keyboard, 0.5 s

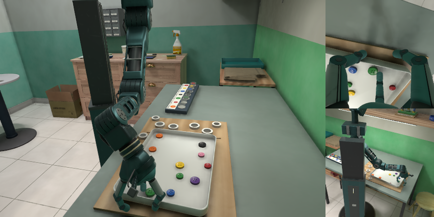R -79 471 434, 0 100 0, -86 0 51, 72, tips 0 -44 152, 38 22 153, -39 22 152. Base. Camera 509, -2 41 91, 100 4 0

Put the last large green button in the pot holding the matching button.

> d10 r12 w22 e7 x34 thumb 0 16 -16 index -15 -8 -16 middle 17 -9 -16
